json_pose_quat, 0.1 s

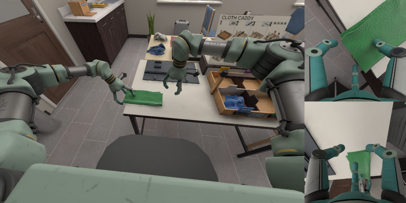R 534 -79 110, 0 0 -100, -76 65 0, 59, tips 0 -38 147, 33 19 147, -32 18 147. L 542 221 -8, -1 -41 -91, -1 -91 41, 95, tips 0 56 147, 48 -28 147, -48 -28 147. Base. Head 5 52. Camera 102 8 530, 61 5 -79, 9 -100 0
{"right": {"position": [0.534, -0.079, 0.110], "rotation": [0.002, -0.416, 0.909, -0.002], "gripper": 0.059, "thumb": [0.000, -0.038, 0.147], "index": [0.033, 0.019, 0.147], "middle": [-0.032, 0.018, 0.147]}, "left": {"position": [0.542, 0.221, -0.008], "rotation": [0.208, 0.978, -0.006, -0.002], "gripper": 0.095, "thumb": [0.000, 0.056, 0.147], "index": [0.048, -0.028, 0.147], "middle": [-0.048, -0.028, 0.147]}, "base": [0.000, 0.000, 0.000], "head": [0.086, 0.908]}

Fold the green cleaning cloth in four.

{"right": {"gripper": 0.060, "index": [0.032, 0.019, 0.147], "middle": [-0.033, 0.018, 0.147]}, "left": {"position": [0.542, 0.221, -0.009], "gripper": 0.094, "thumb": [0.000, 0.055, 0.147], "index": [0.047, -0.027, 0.147], "middle": [-0.047, -0.027, 0.147]}}
